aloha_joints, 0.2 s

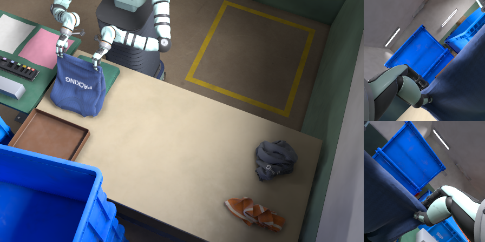R joints 36 26 -30 118 23 -96 76, 543 -127 1043, 50 0 -87, 87 -2 50, 2, tips 15 24 104, 18 40 105, 4 38 105. L joints 55 38 -54 115 32 -100 104, 545 80 1044, 50 -1 -87, -87 1 -50, 5, tips 7 -21 104, 18 -37 104, 3 -40 107. Torso joints 306. Base. Camera 1507 864 2671, -46 -13 -88, -36 93 5
[0.960, 0.667, -0.943, 2.014, 0.567, -1.750, 1.807, 0.06, 0.007, -0.021, 0.104, 0.018, -0.037, 0.104, 0.003, -0.040, 0.107, 0.620, 0.456, -0.518, 2.064, 0.400, -1.681, 1.325, 0.03, 0.015, 0.024, 0.104, 0.018, 0.040, 0.105, 0.004, 0.038, 0.105, 0.306, 0.000, 0.000, 0.000]

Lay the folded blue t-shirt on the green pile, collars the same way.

[0.915, 0.666, -0.938, 2.083, 0.563, -1.813, 1.829, 0.00, 0.016, -0.051, 0.092, 0.015, -0.019, 0.093, 0.005, -0.028, 0.099, 0.568, 0.449, -0.524, 2.132, 0.383, -1.719, 1.334, 0.00, 0.016, 0.054, 0.091, 0.015, 0.020, 0.093, 0.004, 0.028, 0.099, 0.306, 0.000, 0.000, 0.000]
